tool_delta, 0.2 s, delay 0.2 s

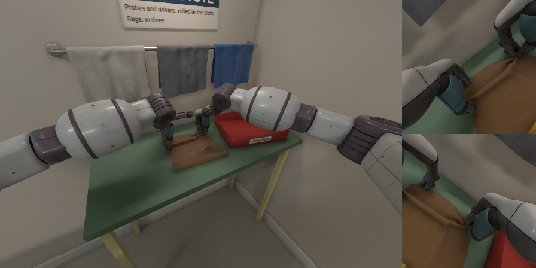R 10 418 669, -2 100 2, -56 -2 83, 0, tips 22 50 152, 30 69 154, 6 68 153. L -153 417 572, 0 100 1, 35 1 -94, 54, tips 22 -23 153, 30 -96 154, 6 -99 154. Base. Head -17 33. Camera 437, 0 54 84, 100 0 0

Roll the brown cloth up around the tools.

R500500502500500500501t501509497i500494497m500499500 L500504501500500500504t499505500i500498500m500502500 B500500500
